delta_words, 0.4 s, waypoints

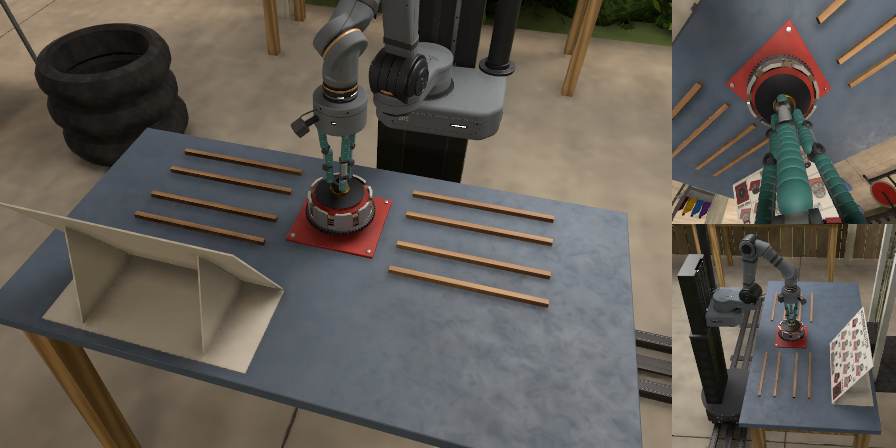R -7 769 907, -2 100 -1, 97 2 -24, 26. Base. Camera 893, -1 70 71, 100 2 0

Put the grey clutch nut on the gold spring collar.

R down 1 cw 2 open 15
